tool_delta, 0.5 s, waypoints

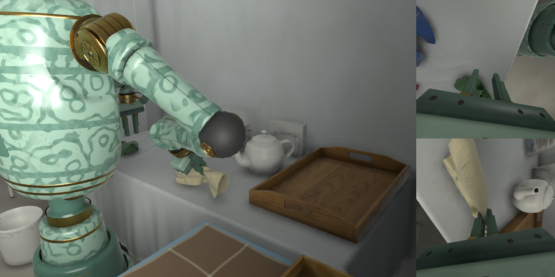R -33 422 968, 44 77 47, 54 -64 55, 6. L -318 371 1257, 0 100 0, -69 0 -73, 31. Base. Camera 495, -1 31 95, 100 5 0

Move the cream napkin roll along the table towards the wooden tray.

R485507532487500499499 L500500500 B500500500
